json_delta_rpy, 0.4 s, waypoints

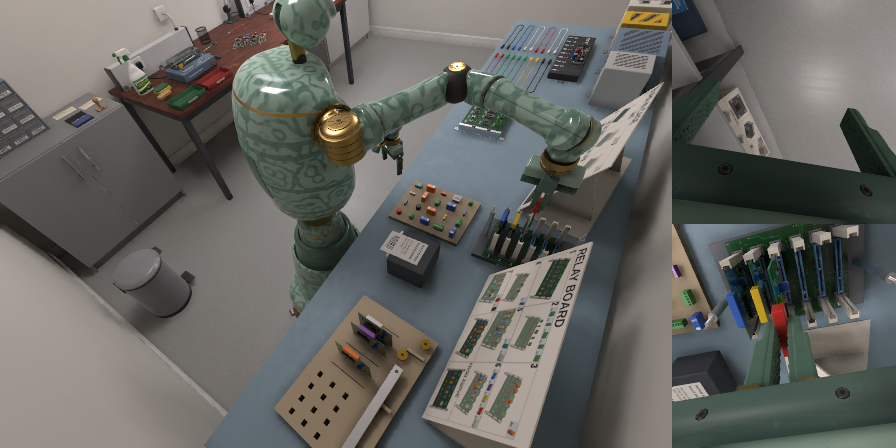R 434 -534 1024, -1 0 -100, 52 -85 0, 9. L 398 105 706, 0 0 -100, 0 100 0, 110. Base. Camera -166 -869 1697, 16 62 -77, 89 -42 -15

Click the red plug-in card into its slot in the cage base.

{"right": {"position": {"x": -0.2, "y": 0.1, "z": -10.7}, "rotation": {"roll": -0.3, "pitch": -0.3, "yaw": 0.0}, "grip": 0.00}, "base": {"forward": 0.1, "left": 0.0, "turn_left": 0.0}}
